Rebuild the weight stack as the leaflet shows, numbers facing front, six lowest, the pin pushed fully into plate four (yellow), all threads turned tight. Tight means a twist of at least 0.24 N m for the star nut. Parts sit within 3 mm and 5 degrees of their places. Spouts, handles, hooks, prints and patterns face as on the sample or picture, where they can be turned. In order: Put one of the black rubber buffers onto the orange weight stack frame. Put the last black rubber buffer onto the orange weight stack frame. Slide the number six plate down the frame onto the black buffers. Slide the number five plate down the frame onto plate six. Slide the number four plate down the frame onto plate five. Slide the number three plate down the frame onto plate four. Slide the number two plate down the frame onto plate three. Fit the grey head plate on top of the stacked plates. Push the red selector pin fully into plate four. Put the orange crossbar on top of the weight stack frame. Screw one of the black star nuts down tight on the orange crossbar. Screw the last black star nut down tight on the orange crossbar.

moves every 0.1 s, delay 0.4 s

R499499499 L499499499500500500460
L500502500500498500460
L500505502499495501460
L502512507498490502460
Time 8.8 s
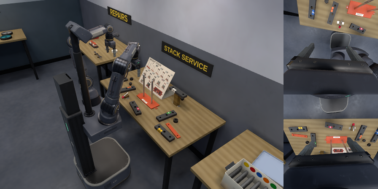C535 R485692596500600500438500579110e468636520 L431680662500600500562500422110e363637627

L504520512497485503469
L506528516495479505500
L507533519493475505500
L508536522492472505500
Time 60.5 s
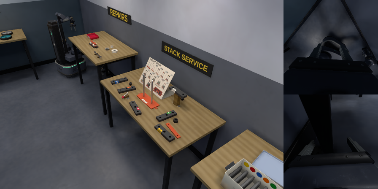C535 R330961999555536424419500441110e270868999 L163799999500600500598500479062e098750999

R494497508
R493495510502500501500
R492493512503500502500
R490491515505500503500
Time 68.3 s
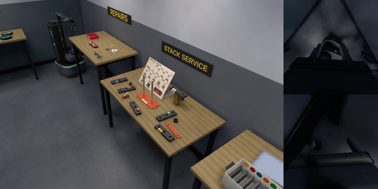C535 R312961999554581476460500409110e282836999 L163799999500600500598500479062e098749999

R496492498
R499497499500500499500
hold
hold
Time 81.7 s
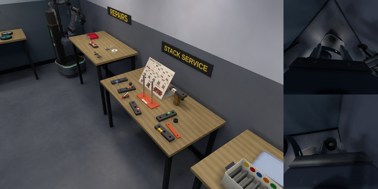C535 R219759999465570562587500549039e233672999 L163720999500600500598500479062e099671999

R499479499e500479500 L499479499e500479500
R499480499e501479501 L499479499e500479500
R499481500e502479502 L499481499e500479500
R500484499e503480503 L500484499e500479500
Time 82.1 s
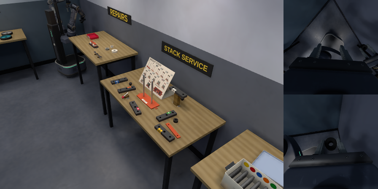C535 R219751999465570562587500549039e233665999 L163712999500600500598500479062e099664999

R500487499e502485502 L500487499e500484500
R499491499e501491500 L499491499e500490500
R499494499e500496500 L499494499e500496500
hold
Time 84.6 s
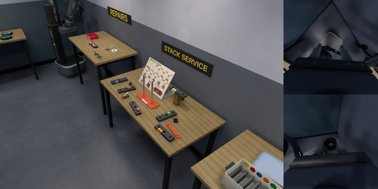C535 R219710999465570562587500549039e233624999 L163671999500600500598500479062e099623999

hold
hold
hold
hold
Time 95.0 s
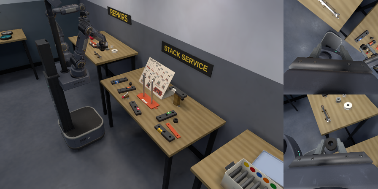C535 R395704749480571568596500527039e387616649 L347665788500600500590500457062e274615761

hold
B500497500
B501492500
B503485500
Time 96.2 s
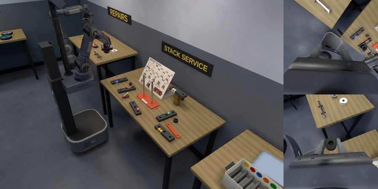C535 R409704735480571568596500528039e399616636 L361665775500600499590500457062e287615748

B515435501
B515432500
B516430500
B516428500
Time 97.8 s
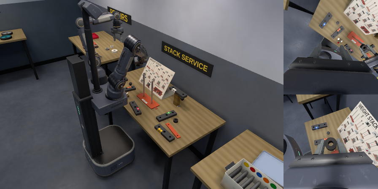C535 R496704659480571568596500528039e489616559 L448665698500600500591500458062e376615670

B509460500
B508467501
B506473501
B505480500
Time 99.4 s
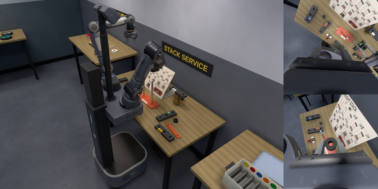C535 R523705635479570568595500530039e517616535 L475665675500600500591500458062e403615647

R499517486502493501500
R499512493
R498507497
hold
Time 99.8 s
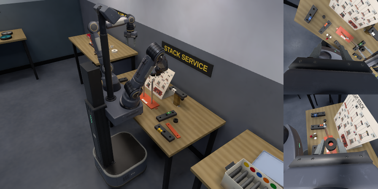C535 R523711626468567567590500543039e521618533 L475665675500600500591500458062e403615647

hold
hold
R498502502
R496506504
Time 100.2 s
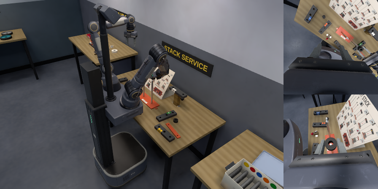C535 R523716624465566567589500546039e525621534 L475665675500600500591500458062e403615647

R496512503
R498517501
R499520499
R499520499
R499525499500500500497
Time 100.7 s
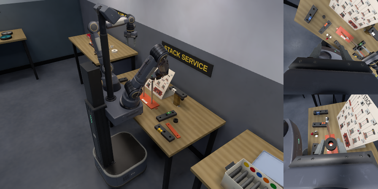C535 R522718625465566567589500546039e526621535 L475665675500600500591500458062e403615647

R499532499
R500542499
R500549500
R499554500
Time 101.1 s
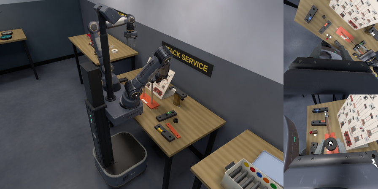C535 R522728625465566567588500547040e536628538 L475665675500600500591500458062e403615647

R499553499500500500505
R499553499
R500553500
R500553499
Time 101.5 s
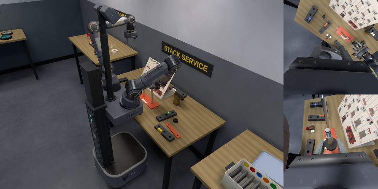C535 R522748625465566567588500547041e555648540 L476665675500600500591500458062e403615647

R499550499
R498542500
R499532500
R500521500
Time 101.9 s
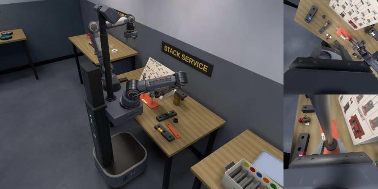C535 R522771625464566567588500547041e567677536 L475665675500600500591500458062e403615647

R500514499
R499506499
R499503499
hold
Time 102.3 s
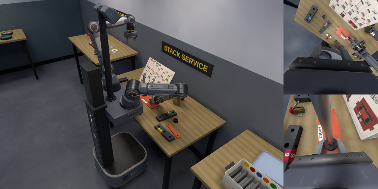C535 R522785625465566567588500547041e568693535 L475665675500600500591500458062e403615647

hold
R499503499499500499521
hold
hold
hold
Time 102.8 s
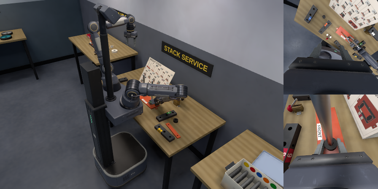C535 R522786625464565567588500547041e568694535 L475665675500600500591500458062e403615647

hold
hold
hold
R500500501
hold
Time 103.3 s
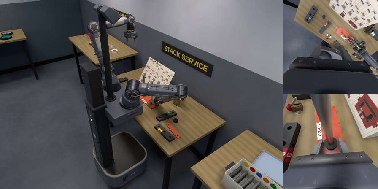C535 R522787625465566567588500547058e568695535 L475665675500600500591500458062e403615647

hold
R502496494
R506492487
R511485477
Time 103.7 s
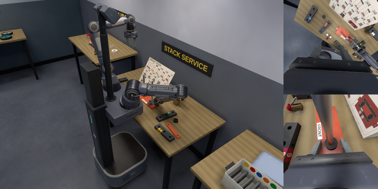C535 R522787625465566567588500547062e568695535 L476665675500600500591500458062e403615647

R514481470
R513483473
R509489482
R504494491
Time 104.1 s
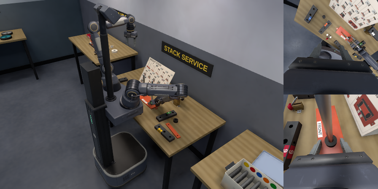C535 R524785621465566567588500547062e568692534 L475665675500600500591500458062e403615647

hold
hold
hold
hold
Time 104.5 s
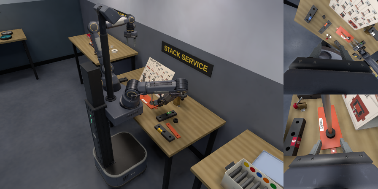C535 R529779612465566567588500547062e566678529 L475665675500600500591500458062e403615647

B499500500
B493496498
B481489496
B467481493
B455476490
B449472488
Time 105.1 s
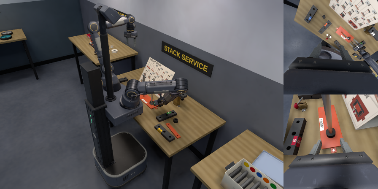C535 R529779611465566566588500547062e566677529 L475665675500600500591500458062e403615647

B449472489
B454474490
B463480491
B475486494
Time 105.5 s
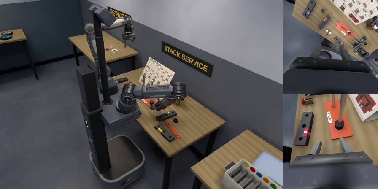C535 R522779594466566567589500545062e559677514 L470664658500600500590500456062e398615634

B488494497
hold
hold
hold
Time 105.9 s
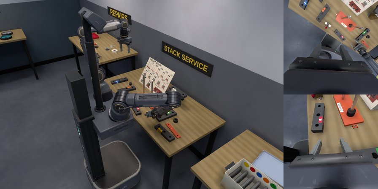C535 R514779572469566569591500542062e548677490 L464664638500600500588500453062e391615616

hold
hold
hold
hold
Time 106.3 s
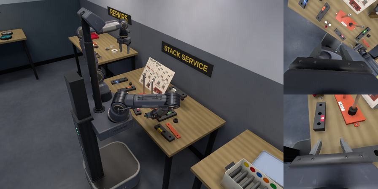C535 R514779571469566568591500542062e546677487 L464665638500600500588500453062e390615613

R505499499500501500500
R513498497500503500500
R526497495500507500500
R537497493501510500500
R547497492501513500500
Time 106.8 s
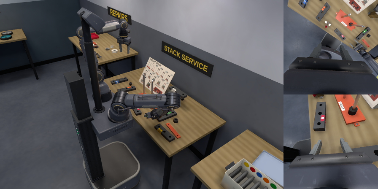C535 R514779571469566568591500542062e545677487 L464665637500600500588500453062e390615613

R553498491501514500500
R555499491500515500500
R556500491500515500500
R555501490501515500500
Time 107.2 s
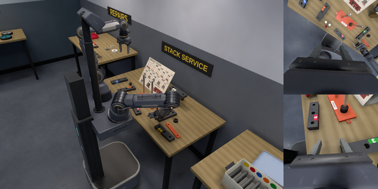C535 R524778569475566571594500534062e544674485 L463665637500600500588500453062e390615613

R554502490501514500500
R549502489500513499500
R542501490500512499500
R531501491500509500500
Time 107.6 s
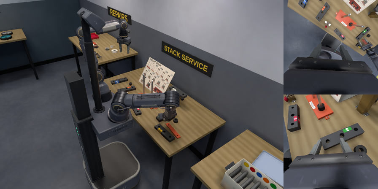C535 R547778566490565575599500513062e543672483 L464665637500600500588500453062e389615613

R519500494501505500500
R508499498
R502500499500501499500
hold
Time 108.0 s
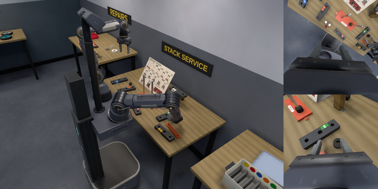C535 R568779561505565576600500494062e544674482 L464665637500600500588500453062e389615613

hold
hold
hold
hold
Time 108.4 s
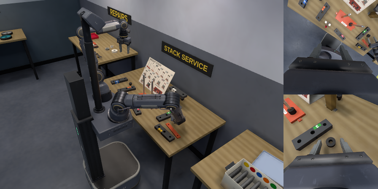C535 R573779560508564576599500489062e544675482 L464665637500600500588500453062e389615613

R498498501
hold
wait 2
R499506503
R499513506500501500500
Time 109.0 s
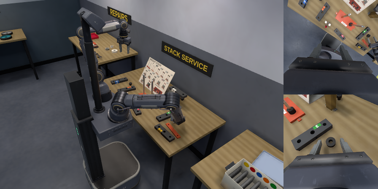C535 R573779560508564576599500489062e544675482 L464665637500600500588500453062e389615613

R500519510
R500522511
R500519510
R500512507
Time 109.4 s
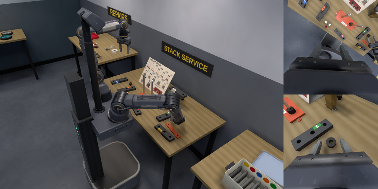C535 R573781561508564576599500489062e544676482 L463665637500600500588500453062e389615613

R500505503
R499502501
R500500500500500500475
hold
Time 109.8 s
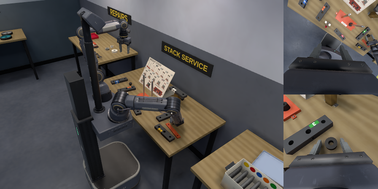C535 R573789565509564576599500488062e546685484 L464665637500600500588500453062e389615613

hold
R499500500
hold
hold
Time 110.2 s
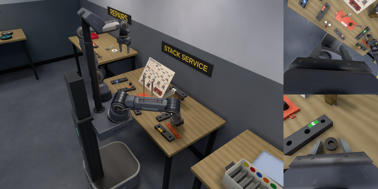C535 R573790566509564576599500488053e547686485 L463665637500600500588500453062e389615613

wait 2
R499493500
R499484501
R497470504500501500500
R493461509
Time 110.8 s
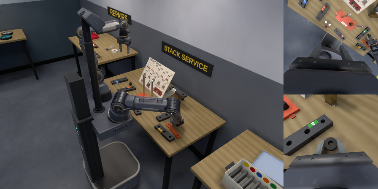C535 R573790566509564576599500488039e547686485 L464665637500600500588500453062e389615613

R488457520500502500500
R483461530500503500500
R480461536500503500500
R480461536500503500500
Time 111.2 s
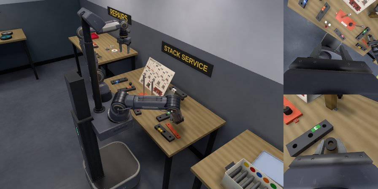C535 R572779567510564576599500487039e545677485 L464665637500600500588500453062e389615613

R479460537500504500500
R478461537500504500500
R478460537500504500500
R479460537500504500500
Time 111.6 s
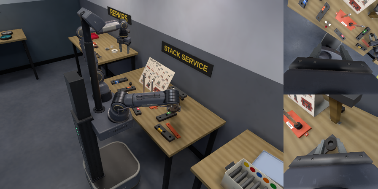C535 R566765579512564575599500484039e543670485 L464665637500600500588500453062e389615613

R478461537500504500500
R478461536500503500500
R477461537501503500500
R477463536501503500500
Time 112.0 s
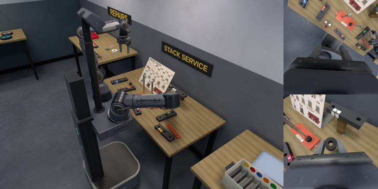C535 R558749595517565574598500478039e543673482 L464665637500600500588500453062e389615613

R477463536500504500500
R476463536500504500500
R473465535500503500500
R469468534500502500500e493486539
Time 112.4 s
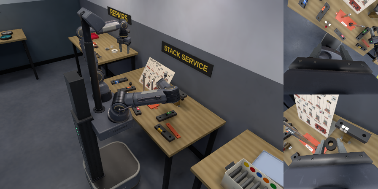C535 R547731612521565573596500473039e545668496 L464665637500600500588500453062e389615613

R464475535500502500500e493492543
R459485535500502500500e491497548
R456495534500502499500e489500550
R455500533500502499500e486503552
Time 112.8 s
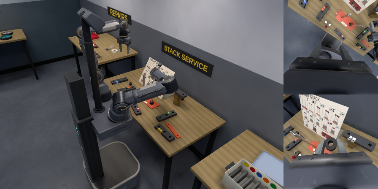C535 R538718626524565572595500468039e543662508 L463665637500600500588500453062e389615613

R458504531500502500500
R462506528
R471505520501501500500
R481503512
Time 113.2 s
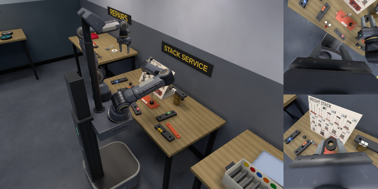C535 R521713641526565571594500466039e539660527 L463665637500600500588500453062e389615613

R491502505
R497500501500500500500
hold
hold
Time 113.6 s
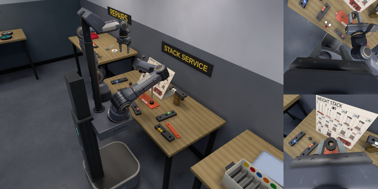C535 R506715652528565571593500463039e532662546 L463665638500600500588500453062e389615613

R500499498
hold
R500501500
R501505503
R502510504499500500500
R501515502
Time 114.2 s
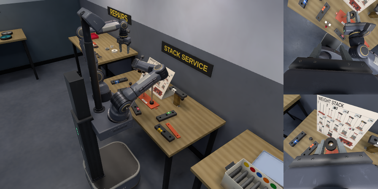C535 R505716653528565571593500463039e532662547 L463665637500600500588500453062e389615613

R499518500
R499519498
R499523498e504517504
R500529498
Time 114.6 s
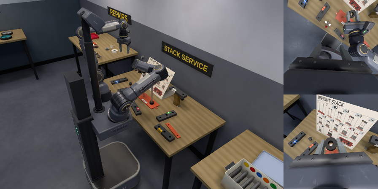C535 R506719654528566570593500463039e532664549 L463665637500600500588500453062e389615613

R500538499
R500546499501500500497
R499551499
R499554499
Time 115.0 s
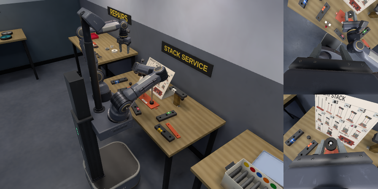C535 R506728654528566570593500464039e533671551 L463665637500600500588500453062e389615613

R500552499
R500553499e499541506
R499552499e498542503
R500552499
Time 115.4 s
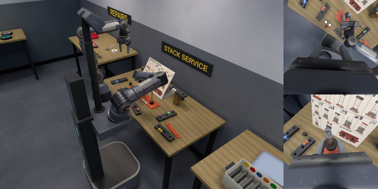C535 R506746654528565571593500463040e534680554 L463665637500600500588500453062e389615613

R500545499
R499538499
R499526499
R500516499
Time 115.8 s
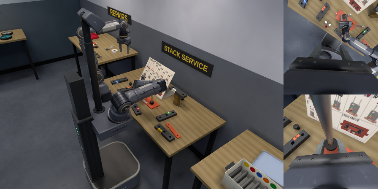C535 R506769654528565571593500464040e533697556 L463665637500600500588500453062e389615613

R500509499
R500503499
hold
hold
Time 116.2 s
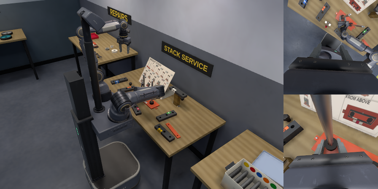C535 R506785654528565571593500464040e531709557 L463665637500600500588500453062e389615613

R500501499499500501522
hold
hold
R502501498
hold
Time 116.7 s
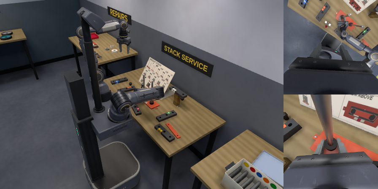C535 R506787654528565571593500464040e530711557 L463665637500600500588500453062e389615613

hold
hold
hold
R500497493 L500505497500499500514
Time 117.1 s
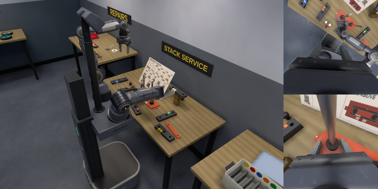C535 R504787654527565571593501464062e530711558 L463665638500600500588500453062e389615613

R495492487500500500500 L502514495500497500500
R488484477 L505526491500494500500
R486479468 L506537487500492500500
R488477466501498500500 L508546484500490500500
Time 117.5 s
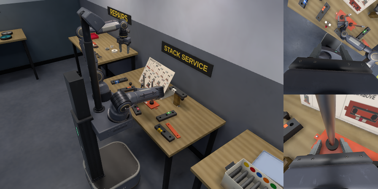C535 R505787654527565571593500464062e530711558 L463665638500600500588500453062e389615613

R491475468502495499500 L510551483501489500500
R495471469503490499500 L511552483501489500500
R498467468504486499514 L510552483500489499500
R501463467504483499500 L510553483500488499500
